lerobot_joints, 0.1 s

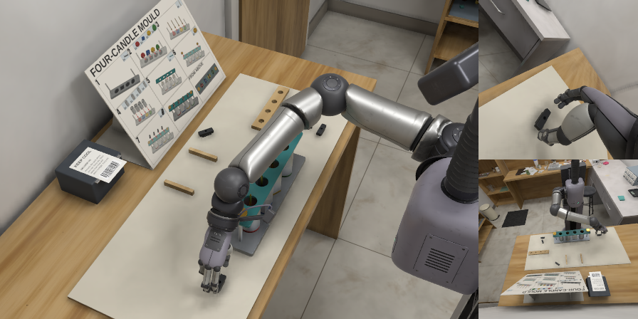R joints 98 11 74 88 -65 -41 -26, 435 179 49, 0 1 -100, -4 100 1, 53, tips 13 7 104, 20 72 106, 6 72 106, -8 34 55. Torso joints 684. Base. Camera 123 739 1063, 30 -63 -72, -90 -43 0
{"j1.pos": 98.5, "j2.pos": 11.0, "j3.pos": 74.2, "j4.pos": 88.1, "j5.pos": -65.3, "j6.pos": -41.3, "j7.pos": -25.8, "grip.pos": 65, "thumb_x.pos": 12.7, "thumb_y.pos": 6.7, "thumb_z.pos": 104.4, "index_x.pos": 19.6, "index_y.pos": 71.9, "index_z.pos": 105.6, "middle_x.pos": 5.6, "middle_y.pos": 71.8, "middle_z.pos": 105.5, "ring_x.pos": -8.3, "ring_y.pos": 33.8, "ring_z.pos": 55.1, "t1.pos": 683.5, "forward.pos": 0.0, "left.pos": 0.0, "turn_left.pos": 0.0}

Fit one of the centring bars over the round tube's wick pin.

{"j1.pos": 97.0, "j2.pos": 10.8, "j3.pos": 72.8, "j4.pos": 87.8, "j5.pos": -66.1, "j6.pos": -39.6, "j7.pos": -26.4, "grip.pos": 65, "thumb_x.pos": 12.8, "thumb_y.pos": 6.4, "thumb_z.pos": 104.4, "index_x.pos": 19.6, "index_y.pos": 72.1, "index_z.pos": 105.6, "middle_x.pos": 5.7, "middle_y.pos": 71.9, "middle_z.pos": 105.5, "ring_x.pos": -8.3, "ring_y.pos": 33.8, "ring_z.pos": 55.2, "t1.pos": 683.5, "forward.pos": 0.0, "left.pos": 0.0, "turn_left.pos": 0.0}
